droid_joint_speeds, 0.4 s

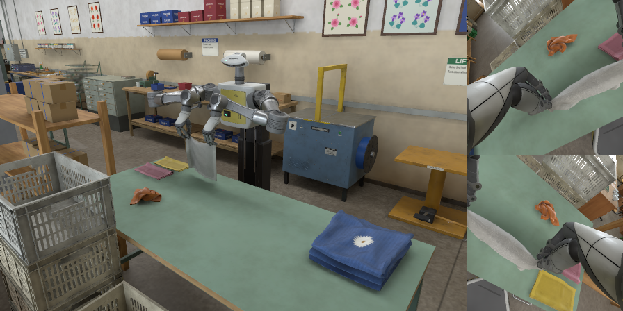R joints 78 44 -65 133 72 -99 101, 499 -36 1060, -31 0 -95, 95 1 -31, 0, tips 17 40 135, 26 54 136, 7 55 136, -11 52 132. L joints 62 60 -49 140 72 -101 86, 499 172 1059, -31 0 -95, -95 -1 31, 0, tips 18 -48 134, 24 -63 135, 6 -49 134, -11 -52 131. Torso joints 748. Base. Camera 1750 1410 1600, -71 -62 -33, -65 76 -1

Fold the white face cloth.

[0.00, 0.00, 0.00, 0.00, 0.00, 0.00, 0.00, 1.00, 0.000, 0.000, 0.000, 0.000, 0.000, 0.000, 0.000, 0.000, 0.000, 0.000, 0.000, 0.000, 0.00, 0.00, 0.00, 0.00, 0.00, 0.00, 0.00, 1.00, 0.000, 0.000, 0.000, 0.000, 0.000, 0.000, 0.000, 0.000, 0.000, 0.000, 0.000, 0.000, 0.000, 0.000, 0.000, 0.000]
